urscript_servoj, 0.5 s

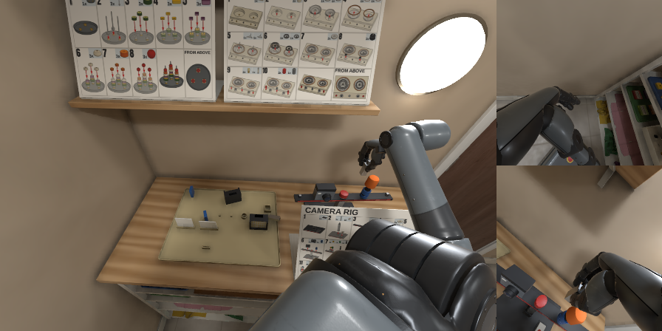R joints -32 35 60 116 49 -82 4, 226 -697 1207, -2 -3 -100, 78 -63 1, 13, tips 17 33 123, 25 62 124, 6 62 125, -14 43 56. L joints -28 6 9 74 61 -34 19, 245 303 725, 26 -76 -60, -49 -64 59, 96, tips 17 13 122, 29 -106 123, 6 -107 125, -18 -107 121. Torso joints 893. Base. Head -40 42. Camera 114 -54 1655, 57 -48 -67, -64 -77 0
servoj([-0.5608, 0.6119, 1.0414, 2.0271, 0.8482, -1.4244, 0.0686]) # right
rq_move(220) # right
set_thumb([0.017, 0.033, 0.123]) # right
set_index([0.025, 0.062, 0.124]) # right
set_middle([0.006, 0.062, 0.125]) # right
set_ring([-0.014, 0.043, 0.056]) # right
servoj([-0.4835, 0.1122, 0.1618, 1.2909, 1.0672, -0.6020, 0.3395]) # left
rq_move(0) # left
set_thumb([0.017, 0.013, 0.122]) # left
set_index([0.029, -0.106, 0.123]) # left
set_middle([0.006, -0.107, 0.125]) # left
set_ring([-0.018, -0.107, 0.121]) # left
set_torso([0.893])
set_base([0.000, 0.000, 0.0000])
set_head([-0.6968, 0.7317])

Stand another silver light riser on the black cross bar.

servoj([-0.5762, 0.6910, 1.1600, 1.6777, 0.9852, -1.3183, -0.2368]) # right
rq_move(254) # right
set_thumb([0.018, 0.043, 0.120]) # right
set_index([0.025, 0.057, 0.123]) # right
set_middle([0.006, 0.058, 0.123]) # right
set_ring([-0.013, 0.043, 0.056]) # right
servoj([-0.4831, 0.1118, 0.1616, 1.2910, 1.0645, -0.6015, 0.3416]) # left
set_base([0.000, 0.000, 0.0003])
